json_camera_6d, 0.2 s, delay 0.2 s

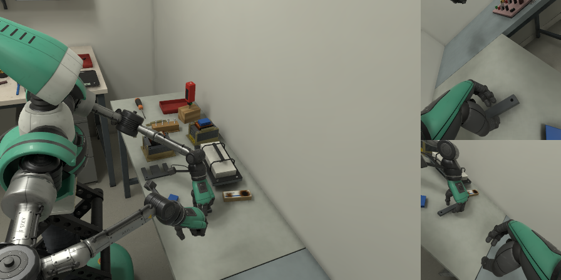R -65 285 978, -9 80 60, 84 -27 48, 30, tips 15 25 124, 24 69 126, 6 70 125, -10 40 66, -22 40 59. L -51 278 1269, -13 74 66, -41 -65 64, 27, tips 15 -26 124, 24 -68 125, 6 -68 125, -10 -40 66, -21 -39 59. Base. Camera 1005, 8 -80 -59
{"right": {"position": [-0.065, 0.285, 0.978], "rotation": [-0.540, -0.540, 0.645, 0.837, -0.265, 0.478], "gripper": 0.030, "thumb": [0.015, 0.025, 0.124], "index": [0.024, 0.069, 0.126], "middle": [0.006, 0.070, 0.125], "ring": [-0.010, 0.040, 0.066], "little": [-0.022, 0.040, 0.059]}, "left": {"position": [-0.051, 0.278, 1.269], "rotation": [-0.902, 0.188, -0.390, -0.413, -0.646, 0.642], "gripper": 0.027, "thumb": [0.015, -0.026, 0.124], "index": [0.024, -0.068, 0.125], "middle": [0.006, -0.068, 0.125], "ring": [-0.010, -0.040, 0.066], "little": [-0.021, -0.039, 0.059]}, "base": [0.000, 0.000, 0.000]}

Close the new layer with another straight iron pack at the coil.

{"right": {"position": [-0.065, 0.285, 0.978], "rotation": [-0.540, -0.540, 0.645, 0.837, -0.265, 0.479], "gripper": 0.030, "thumb": [0.015, 0.025, 0.125], "index": [0.024, 0.069, 0.126], "middle": [0.006, 0.069, 0.125], "ring": [-0.010, 0.040, 0.066], "little": [-0.022, 0.039, 0.059]}, "left": {"position": [-0.052, 0.282, 1.271], "rotation": [-0.902, 0.188, -0.389, -0.412, -0.647, 0.642], "gripper": 0.018, "thumb": [0.015, -0.031, 0.124], "index": [0.024, -0.063, 0.125], "middle": [0.006, -0.063, 0.125], "ring": [-0.010, -0.040, 0.066], "little": [-0.021, -0.039, 0.059]}, "base": [0.000, 0.000, 0.000]}
